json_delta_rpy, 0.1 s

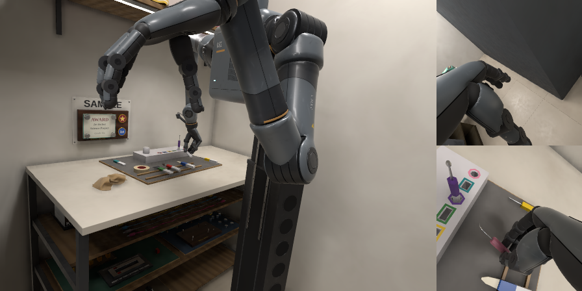R 17 -572 80, 36 4 -93, -89 -28 -36, 7, tips 17 34 123, 24 58 125, 6 58 125, -13 42 57. L 421 358 384, 1 0 -100, -100 0 -1, 96, tips 17 13 122, 29 -106 123, 6 -107 125, -18 -107 121. Base. Camera 502 704 402, -46 -87 -20, -89 44 11

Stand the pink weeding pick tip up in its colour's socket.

{"right": {"position": {"x": -7.9, "y": -8.0, "z": 4.1}, "rotation": {"roll": -4.8, "pitch": -2.6, "yaw": -0.5}, "grip": 0.00}}
